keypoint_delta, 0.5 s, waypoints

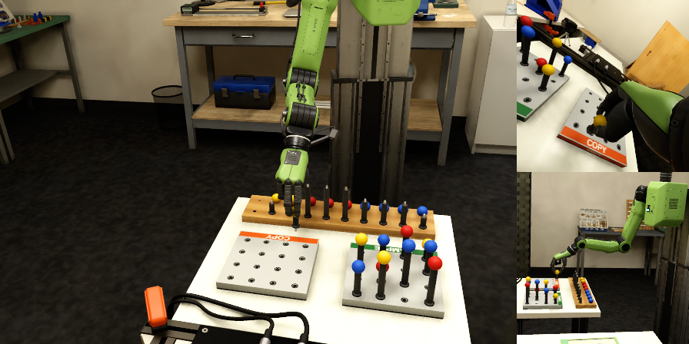R 59 632 1003, -5 99 -14, -30 -15 -94, 17, tips 15 30 124, 24 63 125, 6 62 125, -10 43 56. Camera 742, -2 47 88, 100 5 0

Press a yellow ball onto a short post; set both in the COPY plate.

R519497475497497484508501510t502520493i498489497m499491496r500499500
